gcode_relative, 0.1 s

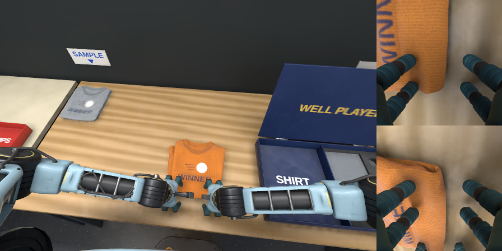R 313 -55 830, 27 17 -95, -96 0 -27, 51, tips 18 -34 131, 19 34 131, -19 33 131, -19 -33 131. L 313 76 829, 26 -18 -95, -96 0 -27, 51, tips 19 33 131, 19 -33 131, -19 -33 131, -19 34 131. Base. Head 6 54. Camera 125 7 1536, 58 6 -81, 10 -100 0

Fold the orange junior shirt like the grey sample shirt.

T1 G91 G1 X-2.8 Y0.2 Z0.5 A0.2 B0.6 C0.0 S50.6
T2 G91 G1 X-3.1 Y-0.4 Z0.2 A0.0 B0.8 C0.0 S50.1
